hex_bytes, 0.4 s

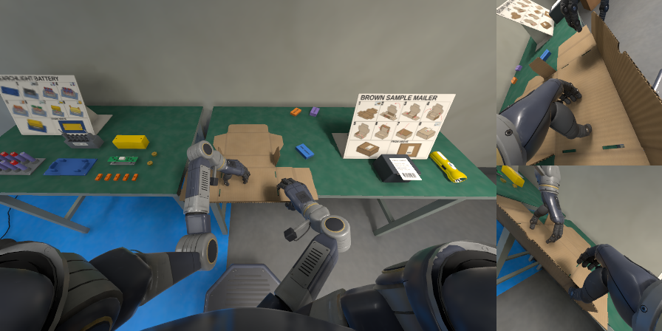R 136 573 289, -15 91 39, -33 -42 85, 54, tips 13 15 124, 21 84 125, 4 84 125, -12 85 122, -28 87 109. L -53 628 387, -3 100 0, -97 -3 -23, 60, tips 15 -9 124, 21 -84 126, 4 -85 125, -12 -85 122, -28 -87 109. Base. Head 0 53. Camera 647, 0 79 61, 100 0 0

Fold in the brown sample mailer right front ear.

5C39AC86383985D73361D8037E18008008008008008008008008008008008008007FD7FB802800800800591800800800800800800800800800800800800800800800800800800800800
